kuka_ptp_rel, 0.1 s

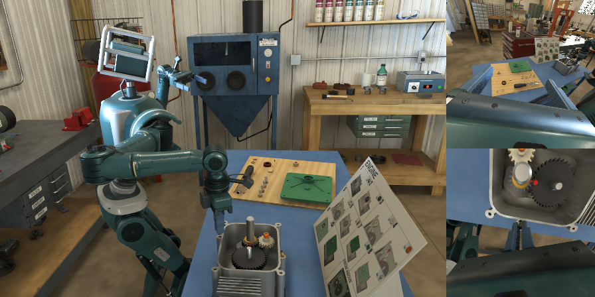R joints 84 141 -82 115 -84 92 -15, 83 -590 140, 0 -1 -100, -20 -98 1, 6. L joints 47 40 6 132 -81 82 -3, 366 146 391, 41 -88 -24, -91 -39 -12, 110. Torso joints 393. Base. Camera -262 -1282 682, 44 82 -37, 88 -48 -4

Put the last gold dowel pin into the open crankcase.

R: PTP_REL {A1 0.05, A2 0.01, A3 -0.31, A4 0.01, A5 -0.15, A6 -0.24, A7 -0.02}
R: GRIP(0.0)
